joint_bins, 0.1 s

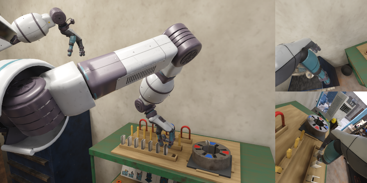R joints -45 135 28 105 86 -81 158, 612 -451 92, 0 0 -100, -28 -96 0, 10, tips 22 36 153, 24 79 155, 9 55 93. L joints 129 40 -79 88 -101 91 -134, 773 180 591, 0 0 -100, -100 0 0, 119, tips 21 14 152, 30 -130 154, 6 -130 154. Torso joints 528. Base. Camera -310 -597 582, 93 30 -20, 30 -95 -3

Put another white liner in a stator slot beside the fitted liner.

128 128 128 127 128 128 128 11 128 128 128 128 127 128 128 128 128 128 128 128 128 128 128 128 255 128 128 128 128 128 128 128 128 128 128 128 128 128
